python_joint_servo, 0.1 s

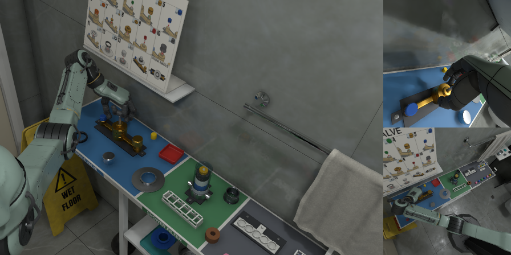R joints -46 62 44 -40 -105 82, 676 426 97, 0 -4 -100, 67 -74 3, 47, tips 19 22 149, 31 89 150, 8 89 150, -13 48 80. Torso joints 493. Camera 7 -450 988, 61 47 -64, 68 -72 12
arm.servo_j([-0.799, 1.080, 0.760, -0.702, -1.839, 1.427])
arm.gripper.move(0.047)
arm.move_thumb(0.019, 0.022, 0.149)
arm.move_index(0.031, 0.089, 0.150)
arm.move_middle(0.008, 0.089, 0.150)
arm.move_ring(-0.013, 0.048, 0.080)
torso.move(0.493)

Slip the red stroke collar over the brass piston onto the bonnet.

arm.servo_j([-0.822, 1.116, 0.715, -0.694, -1.776, 1.318])
arm.gripper.move(0.041)
arm.move_thumb(0.020, 0.029, 0.148)
arm.move_index(0.030, 0.085, 0.149)
arm.move_middle(0.008, 0.086, 0.149)
arm.move_ring(-0.013, 0.048, 0.079)
